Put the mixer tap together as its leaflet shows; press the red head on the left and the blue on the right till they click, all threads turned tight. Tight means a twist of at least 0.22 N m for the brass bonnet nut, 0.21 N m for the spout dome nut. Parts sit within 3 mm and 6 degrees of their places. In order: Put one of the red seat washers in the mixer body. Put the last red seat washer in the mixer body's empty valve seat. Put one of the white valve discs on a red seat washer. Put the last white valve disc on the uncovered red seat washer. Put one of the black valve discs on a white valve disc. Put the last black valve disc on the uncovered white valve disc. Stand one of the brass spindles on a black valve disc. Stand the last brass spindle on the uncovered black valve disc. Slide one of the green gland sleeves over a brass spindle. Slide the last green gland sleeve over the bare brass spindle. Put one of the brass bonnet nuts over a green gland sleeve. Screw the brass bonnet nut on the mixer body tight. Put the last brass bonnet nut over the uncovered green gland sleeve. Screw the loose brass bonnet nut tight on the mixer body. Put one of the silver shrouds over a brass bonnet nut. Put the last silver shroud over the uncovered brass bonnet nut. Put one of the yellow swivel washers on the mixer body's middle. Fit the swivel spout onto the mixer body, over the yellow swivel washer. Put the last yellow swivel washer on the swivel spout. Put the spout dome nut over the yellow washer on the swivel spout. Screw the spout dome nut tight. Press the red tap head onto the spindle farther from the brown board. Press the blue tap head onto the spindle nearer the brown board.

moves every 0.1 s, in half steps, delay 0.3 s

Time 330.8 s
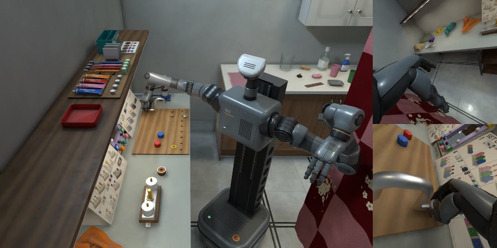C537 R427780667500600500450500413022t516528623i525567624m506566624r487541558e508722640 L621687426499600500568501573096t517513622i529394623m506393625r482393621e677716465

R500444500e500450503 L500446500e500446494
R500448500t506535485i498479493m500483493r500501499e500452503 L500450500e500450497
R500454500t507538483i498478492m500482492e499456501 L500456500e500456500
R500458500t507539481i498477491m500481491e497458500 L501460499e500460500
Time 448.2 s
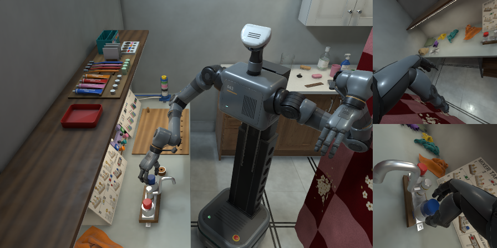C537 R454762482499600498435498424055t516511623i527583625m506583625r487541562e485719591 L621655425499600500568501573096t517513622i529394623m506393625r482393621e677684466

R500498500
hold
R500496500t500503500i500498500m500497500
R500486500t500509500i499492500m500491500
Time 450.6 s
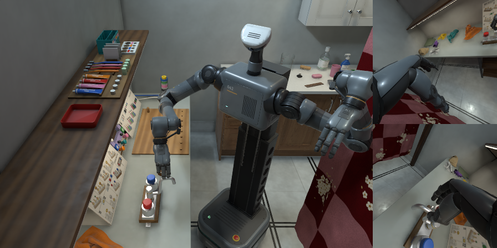C537 R475737466500600500513500401032t517522623i526571624m506571625r487540567e471706578 L621655425499600500568501573096t517513622i529394623m506393625r482393621e677684466

R500530500
R500528500
R500518500
R500510500
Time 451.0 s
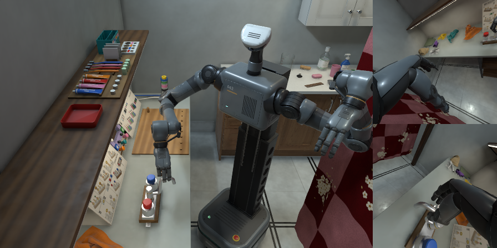C537 R475743466500600500513500401032t517522623i526571624m506571625r487540567e473708578 L621655425499600500568501573096t517513622i529394623m506393625r482393621e677684466

hold
hold
Rt500502500i500498500m500497500
Rt500504500i500496500m500495500
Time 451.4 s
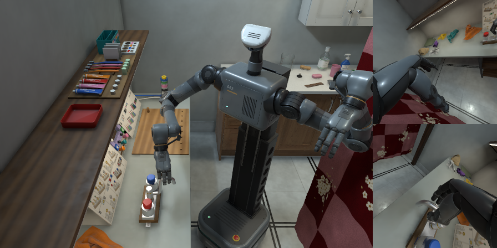C537 R475746466500600500514500401032t517522623i526571624m506571625r487540567e473709578 L621655425499600500568501573096t517513622i529394623m506393625r482393621e677684466

Ri500496500m500495500
Rt500504500i500496500m500495500
Ri500496500m500495500
Rt500503500i500496500m500495500
Rt500503500i500496500m500495500
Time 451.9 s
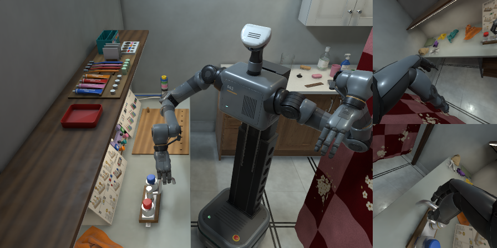C537 R475746466500600500513500401023t517526623i525567624m506565625r487540567e473709578 L621655425499600500568501573096t517513622i529394623m506393625r482393621e677684466

Ri500496500m500499499
Rt500503500i500495500m500500499
Rt500503500i500495500
Rt500503500i500500499
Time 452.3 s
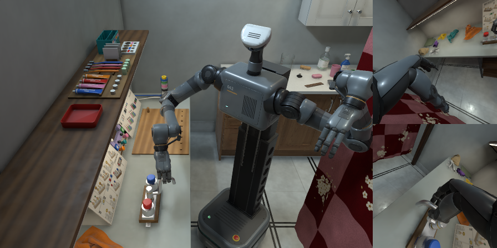C537 R475746466500600500513500401016t517529623i525562625m506561625r487540567e473709578 L621655425499600500568501573096t517513622i529394623m506393625r482393621e677684466

Rt500501500i500498499m500499500
Rt500505499i500496499m500497499r500500498
Rt501510497i499492498m500494498r500500497
Rt501511497
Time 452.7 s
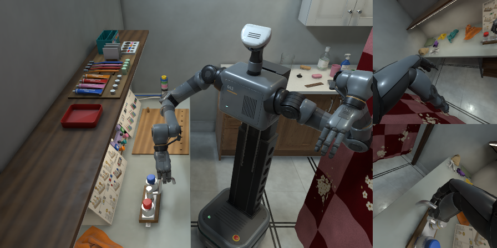C537 R475746466500600500513500401014t517531623i525561624m506562624r487540567e473709578 L621655425499600500568501573096t517513622i529394623m506393625r482393621e677684466

Rt501512497i499492498m500494498r500500497
Rr500500497
Rr500500497
Rr500500497
hold
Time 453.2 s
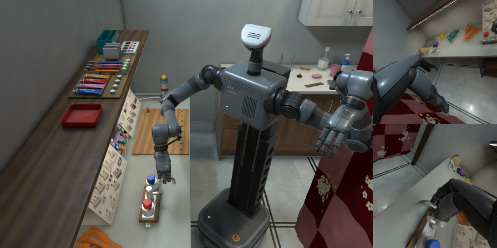C537 R475746466500600500513500401011t517532623i525560625m506561624r487541562e473709578 L621655425499600500568501573096t517513622i529394623m506393625r482393621e677684466

R499500496499506499500r500501497
R500498492499514499500
R500498489500516500500
R500500486500516500500r500501499
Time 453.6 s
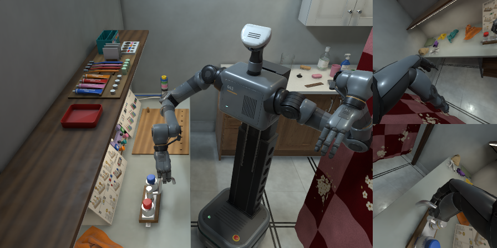C537 R475746466500600500512500401011t517532623i525559625m506560624r487541559e474709578 L621655425499600500568501573096t517513622i529394623m506393625r482393621e677684466

R500500483500516500500
R500500483500516500500
R499498487
R499498493499504501500
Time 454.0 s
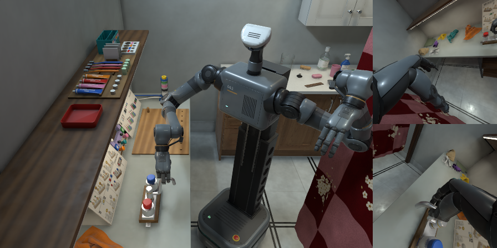C537 R475746465500600500501500400011t516531624i524558625m506560624r487542557e475711577 L621654426499600500568501573096t517513622i529394623m506393625r482393621e677684466

hold
Rt503514496i500496498m500496498r500501499
Rt502510497i500497499m500497499
Rt501503499i500499499m500499499r500499500
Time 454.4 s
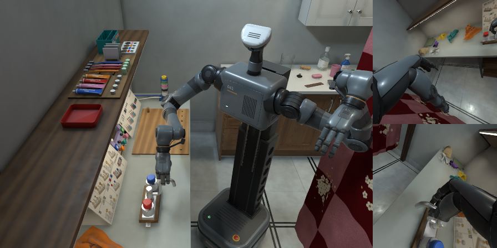C537 R475746463500600500495500400011t516531624i524558625m506560624r487542557e476712575 L621655426499600500568501573096t517513622i529394623m506393625r482393621e677684466

Rt500499500i500499500m500501500r500499501
Rt500498500i500501500m500501500
Rt500498500i500502500m500502500
Rt500498500i500503500m500503500
Rt500495500i501507500m500506500r500500501
Rt500493500i501511500m500508500r500499505
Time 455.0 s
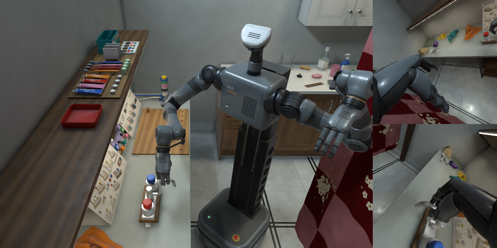C537 R475745463500600500495500400015t516528624i525559625m506561624r487542557e476712575 L621655425499600500568501573096t517513622i529394623m506393625r482393621e677684466

Rt500496500i501509500m500507500r500499505
Rr500499506
Rr500499505
hold
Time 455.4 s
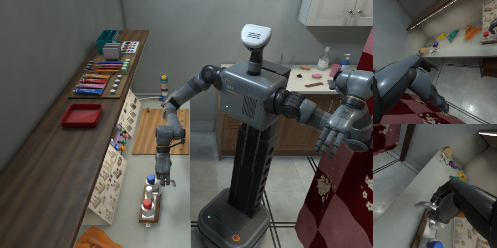C537 R475745462500600500495500400029t516522624i525568625m506568624r487541560e476712575 L621655425499600500568501573096t517513622i529394623m506393625r482393621e677684466

hold
Rr500500501
hold
hold
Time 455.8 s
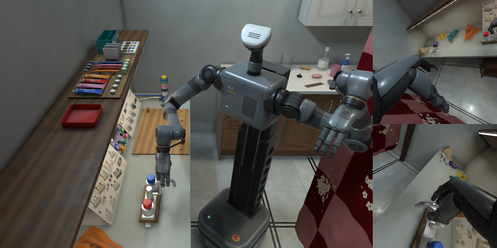C537 R475745463500600500495500400032t516522624i526571625m506571624r487540567e476712575 L621655425499600500568501573096t517513622i529394623m506393625r482393621e677684466

R500498500
R500486500
R499470501
R493450513
R488442528
R474454556
R462474582t501498500i500503500m500503500
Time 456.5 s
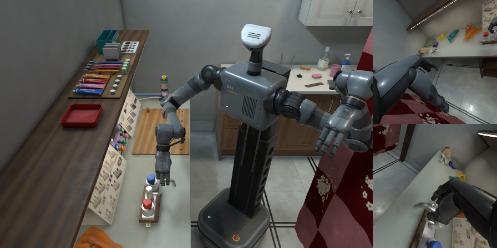C537 R475741463500600500495500400032t516522624i526571625m506571624r487540567e474710575 L621655425499600500568501573096t517513622i529394623m506393625r482393621e677684466

R456492593501500499500t501492500i501508500m500508500
R456502596t500487500i501513500m500513500
R456510593m500511500
R458514589
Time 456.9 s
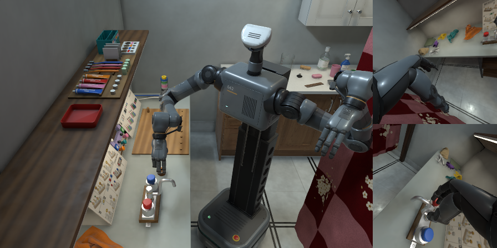C537 R469732476500600499495499400035t517521624i526573625m506572624r487540567e473705590 L621655425499600500568501573096t517513622i529394623m506393625r482393621e677684466

R464518577
R469518563
R478516544
R487512527
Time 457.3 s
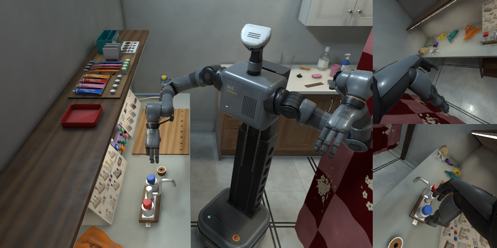C537 R459735496500600500495500400058t516509624i527584625m506585624r487540567e477699608 L621655425499600500568501573096t517513622i529394623m506393625r482393621e677684466

R494508511
hold
hold
hold
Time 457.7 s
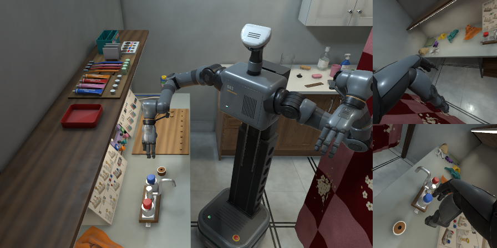C537 R455738504500600500495500400059t516509624i527584625m506585624r487540567e480697614 L621655426499600500568501573096t517513622i529394623m506393625r482393621e677684466

hold
hold
hold
hold
